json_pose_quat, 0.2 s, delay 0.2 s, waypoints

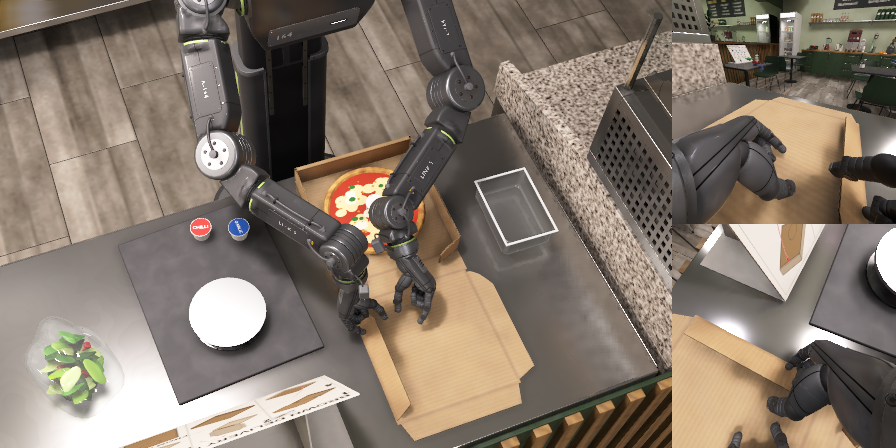R 677 -74 47, 37 65 -66, 0 -71 -70, 25, tips 13 21 104, 11 79 104, 5 37 63, -8 34 55, -18 33 50. L 678 -5 33, 47 -47 -74, -70 -71 0, 22, tips 3 -17 104, 11 -67 107, 5 -37 62, -8 -34 55, -18 -33 50. Base. Camera 1406 -474 1736, -48 20 -85, 36 93 2
{"right": {"position": [0.677, -0.074, 0.047], "rotation": [0.372, -0.909, 0.071, -0.175], "gripper": 0.025, "thumb": [0.013, 0.021, 0.104], "index": [0.011, 0.079, 0.104], "middle": [0.005, 0.037, 0.063], "ring": [-0.008, 0.034, 0.055], "little": [-0.018, 0.033, 0.050]}, "left": {"position": [0.678, -0.005, 0.033], "rotation": [0.136, 0.864, -0.355, 0.331], "gripper": 0.022, "thumb": [0.003, -0.017, 0.104], "index": [0.011, -0.067, 0.107], "middle": [0.005, -0.037, 0.062], "ring": [-0.008, -0.034, 0.055], "little": [-0.018, -0.033, 0.050]}, "base": [0.000, 0.000, 0.000]}

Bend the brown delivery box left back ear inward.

{"right": {"position": [0.675, -0.092, 0.085], "rotation": [0.372, -0.909, 0.071, -0.174], "gripper": 0.015, "index": [0.013, 0.059, 0.105], "middle": [0.005, 0.036, 0.064]}, "left": {"position": [0.675, -0.005, 0.065], "rotation": [0.135, 0.863, -0.358, 0.330], "gripper": 0.014, "thumb": [0.012, -0.020, 0.105], "index": [0.013, -0.059, 0.106], "middle": [0.005, -0.037, 0.063], "ring": [-0.008, -0.034, 0.056], "little": [-0.018, -0.033, 0.049]}, "base": [0.000, 0.000, 0.001]}
